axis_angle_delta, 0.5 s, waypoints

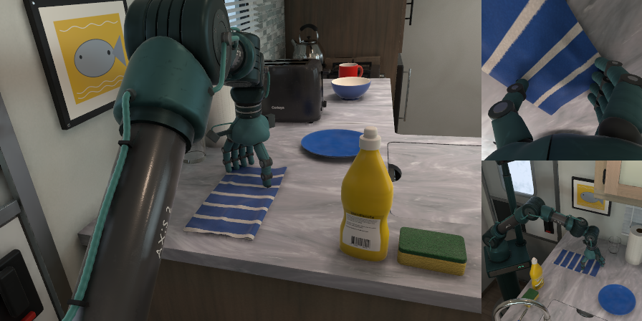R 456 546 930, 0 4 -100, -9 99 4, 101, tips 0 -64 143, 35 55 147, 12 55 147, -12 55 147, -35 56 147. Camera 104 -190 1331, 37 83 -41, 90 -44 -8

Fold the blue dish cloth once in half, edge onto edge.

position: -0.1 0.5 -0.3; rotation: 0.96 0.00 0.29 0.8; gripper: 10.9; thumb: 0.0 -0.4 0.1; index: 0.0 0.6 0.0; middle: 0.0 0.6 0.0; ring: 0.0 0.6 0.0; little: 0.0 0.6 0.0
